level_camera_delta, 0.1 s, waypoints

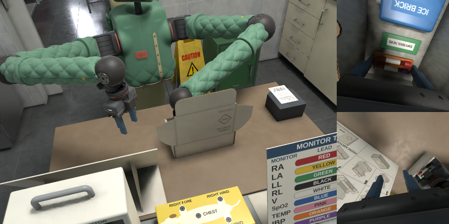R -186 619 643, 8 100 -6, 44 2 90, 55. L -3 814 739, 0 100 0, 23 0 -97, 99. Base. Camera 832, -6 67 74, 100 8 0

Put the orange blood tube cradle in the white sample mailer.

R500500500 L500500500500500500510 B500500500
